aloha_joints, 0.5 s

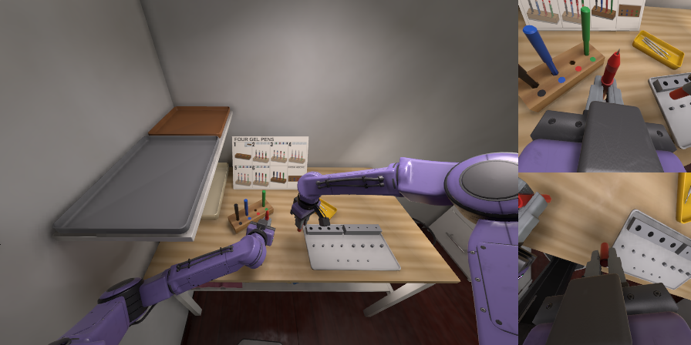R joints 123 17 36 94 -37 -59 25, 522 -129 910, 1 0 -100, 62 -78 0, 16. L joints 33 26 113 108 -32 74 -137, 545 2 872, 84 -22 -50, -25 -97 0, 11. Torso joints 767. Base. Camera 135 6 1492, 76 5 -65, 7 -100 0
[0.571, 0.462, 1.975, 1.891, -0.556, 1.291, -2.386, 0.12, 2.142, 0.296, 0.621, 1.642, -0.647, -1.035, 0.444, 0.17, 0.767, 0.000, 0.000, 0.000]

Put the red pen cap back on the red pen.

[0.572, 0.462, 1.976, 1.890, -0.554, 1.290, -2.386, 0.00, 2.237, 0.248, 0.811, 1.520, -0.442, -1.362, 0.252, 0.00, 0.767, 0.000, 0.000, 0.000]
